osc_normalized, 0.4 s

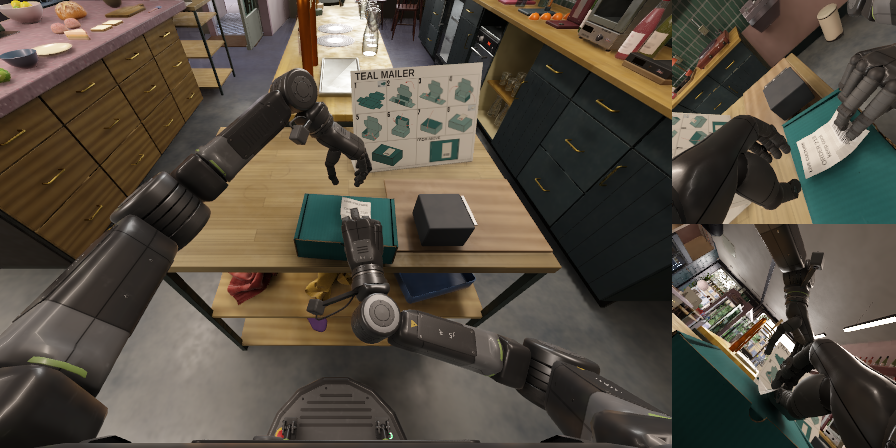R 452 -38 957, 86 -3 -51, 51 18 84, 0, tips 15 43 123, 23 51 125, 6 52 124, -11 43 56, -22 42 51. L 553 -26 999, -1 0 -100, 2 100 0, 36, tips 15 -21 124, 21 -72 126, 4 -73 125, -12 -73 122, -27 -75 110. Base. Head 0 49. Camera 83 0 1400, 64 0 -77, 0 -100 0

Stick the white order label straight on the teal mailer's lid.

[0.000, 0.000, 0.000, 0.000, 0.000, 0.000, 1.00, 0.000, 0.000, 0.000, 0.000, 0.000, 0.000, 0.000, 0.000, 0.000, 0.000, 0.000, 0.000, 0.000, 0.000, 0.000, -0.046, -0.065, -0.076, 0.065, -0.012, 0.007, 0.25, 0.000, 0.000, 0.000, 0.000, 0.000, 0.000, 0.000, 0.000, 0.000, 0.000, 0.000, 0.000, 0.000, 0.000, 0.000, 0.000, 0.000, 0.000, 0.000, 0.000]
